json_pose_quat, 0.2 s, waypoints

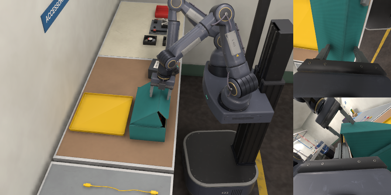R 399 54 167, 16 99 0, 79 -13 -60, 2. L 449 169 180, 13 -2 -99, -98 16 -13, 75. Base. Camera 551 1307 1199, -2 -74 -67, -100 4 0
{"right": {"position": [0.399, 0.054, 0.167], "rotation": [0.607, -0.655, -0.263, -0.366], "gripper": 0.002}, "left": {"position": [0.449, 0.169, 0.180], "rotation": [0.042, -0.647, 0.760, -0.049], "gripper": 0.075}, "base": [0.000, 0.000, 0.000]}

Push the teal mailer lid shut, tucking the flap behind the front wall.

{"right": {"position": [0.400, 0.053, 0.167], "rotation": [0.604, -0.657, -0.264, -0.365], "gripper": 0.013}, "left": {"gripper": 0.070}}
